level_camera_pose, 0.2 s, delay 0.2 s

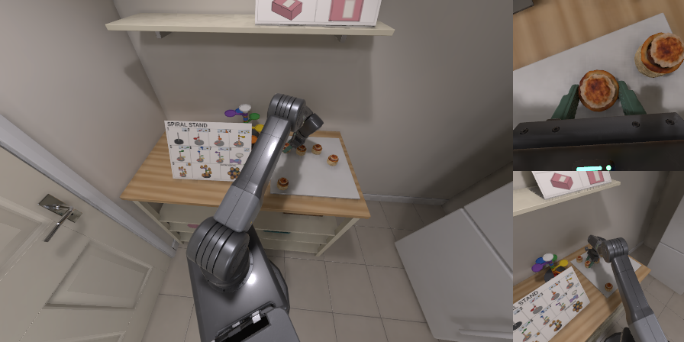R 181 699 769, -47 86 17, 36 1 93, 55. Base. Head -24 50. Camera 1578, 0 77 64, 100 0 0
R545675442453586517536501593055 B500500500 E500500

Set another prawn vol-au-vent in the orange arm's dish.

R545672442453586518536500593053
